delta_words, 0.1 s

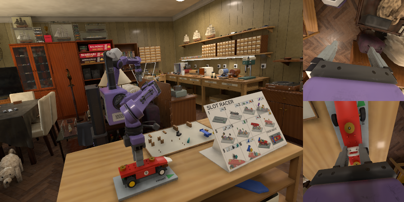R -90 390 592, 0 100 0, 38 0 -93, 33. L -156 204 1832, 0 100 0, -40 0 92, 94. Base. Camera 492, -2 24 97, 100 9 0

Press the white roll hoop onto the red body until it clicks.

R left 1 down 8 cw 1 close 12 L right 0 B500500500
